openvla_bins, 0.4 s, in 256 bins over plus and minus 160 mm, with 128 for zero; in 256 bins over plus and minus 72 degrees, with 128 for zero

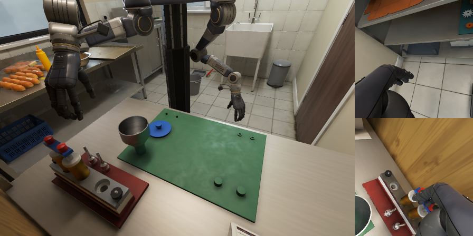R -265 -40 459, 6 74 67, -3 67 -74, 81, tips 15 0 124, 21 95 127, 4 95 125, -12 97 122, -28 92 108. L 370 -31 1074, 0 64 77, -26 -74 62, 96, tips 15 12 123, 21 -106 124, 4 -106 125, -13 -107 122, -28 -104 102. Base. Camera 1321, -6 -78 -63

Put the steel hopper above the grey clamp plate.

181 134 165 141 103 124 190 128 134 128 128 130 127 128 123 128 128 122 128 128 122 128 128 128 128 128 128 128 255 128 128 128 128 128 128 128 128 128 128 128 128 128 128 128 128 128 128
